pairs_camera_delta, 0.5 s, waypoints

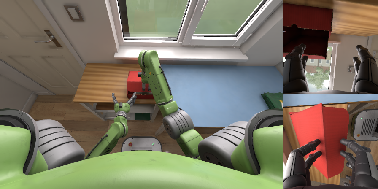R 32 -73 704, 0 33 94, -1 94 -33, 52, tips 18 -34 147, 18 34 147, -18 34 147, -18 -34 146. L -118 9 709, -1 -69 72, -100 5 4, 126, tips 19 75 146, 18 -74 146, -18 -74 146, -18 74 147. Base. Head 0 62. Camera 779, 0 -47 -88

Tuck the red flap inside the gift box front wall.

R: position x=+0 y=+8 z=+7 rotation rx=+2.8 ry=+0.1 rz=+0.0 grip=-1 thumb thumb_x=+0 thumb_y=+1 thumb_z=+0 index index_x=+0 index_y=+1 index_z=+0 middle middle_x=+0 middle_y=+0 middle_z=+0 ring ring_x=+0 ring_y=+0 ring_z=+0 | L: position x=-30 y=-28 z=-31 rotation rx=-7.3 ry=-0.2 rz=+0.6 index index_x=+0 index_y=+0 index_z=+0 middle middle_x=+0 middle_y=+0 middle_z=+0 ring ring_x=+0 ring_y=+0 ring_z=-1 | base forward=+0 left=+0 turn_left=+0.0
